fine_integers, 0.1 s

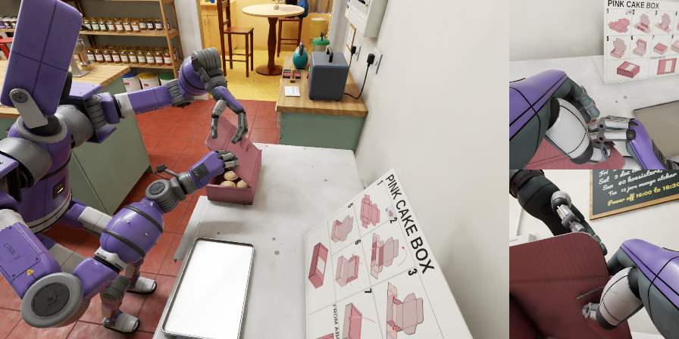R 596 89 142, 50 79 -35, 60 -3 80, 3, tips 14 31 123, 21 50 125, 6 48 125, -12 47 121. L 583 89 217, -16 -61 -78, -98 4 17, 40, tips 15 -19 125, 21 -74 125, 4 -74 125, -12 -75 122. Base. Camera 751 -503 593, -11 77 -63, 99 14 0
59584,8870,14241,13629,21822,17904,287,1434,3118,12321,2119,4984,12498,594,4826,12523,-1245,4733,12111,58288,8866,21740,17980,-17592,4445,3969,1520,-1937,12459,2070,-7405,12542,399,-7406,12542,-1235,-7517,12165,0,0,0

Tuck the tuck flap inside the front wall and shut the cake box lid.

60204,8885,14423,14477,22829,18454,0,1234,4518,11921,2019,4184,12198,494,4326,12224,-1245,4633,12011,57724,9000,21421,18212,-18112,5483,4024,1500,-1872,12479,2069,-7397,12543,391,-7482,12569,-1236,-7512,12169,-4,6,0
